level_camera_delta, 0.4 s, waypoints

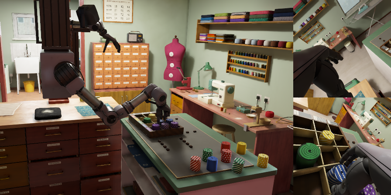R 108 569 1674, -2 100 0, 37 1 93, 58, tips 15 10 124, 24 83 125, 5 83 125, -11 41 61, -27 37 56. L -264 167 2122, 0 100 0, -94 0 -34, 96, tips 15 12 123, 26 -105 124, 5 -106 125, -16 -106 122, -40 -102 103. Base. Camera 1545, 1 24 97, 100 -3 0

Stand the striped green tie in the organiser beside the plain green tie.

R507476493500500500501t500500500i500500500m500500500r500499504l500500503 L500501500 B500500500
